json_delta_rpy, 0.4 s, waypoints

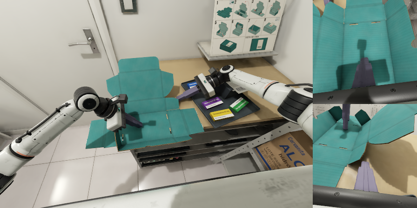R 542 -191 863, -5 85 -52, 100 5 -1, 0. L 414 34 859, 5 -51 -86, -100 -9 0, 0. Base. Head -8 52. Camera 143 -10 1352, 61 -9 -79, -14 -99 0

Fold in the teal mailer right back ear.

{"right": {"position": {"x": -2.1, "y": 21.6, "z": -4.9}, "rotation": {"roll": -0.7, "pitch": -0.1, "yaw": -0.2}}, "left": {"position": {"x": 0.1, "y": 0.9, "z": -11.8}, "rotation": {"roll": 0.7, "pitch": 0.4, "yaw": 0.1}}, "base": {"forward": 0.1, "left": 0.0, "turn_left": 0.0}, "head": {"pan": -0.2, "tilt": -0.1}}
